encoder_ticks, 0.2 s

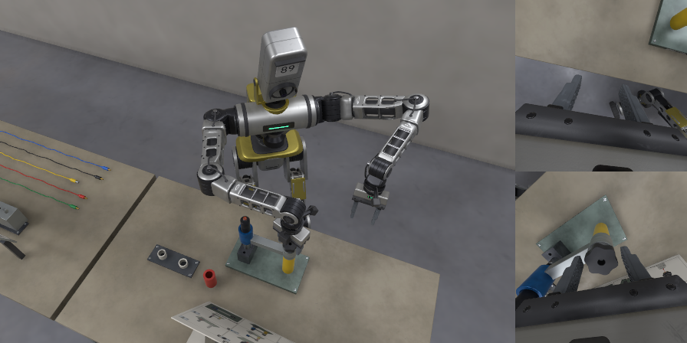R joints 99 12 -88 65 -84 97 -75, 526 -45 205, 0 0 -100, 77 63 0, 62. L joints 124 61 -123 115 -83 62 17, 453 237 173, 29 -19 -94, -54 -84 0, 62. Torso joints 377. Base. Camera 1097 -229 1367, -61 9 -79, 17 99 -2
3173,2185,1046,2793,1098,3150,1190,62,3455,2744,648,3355,1105,2751,2246,62,377,0,0,2048

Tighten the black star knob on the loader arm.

3168,2185,1055,2797,1085,3155,884,62,3455,2744,648,3355,1105,2751,2246,62,377,0,0,2048
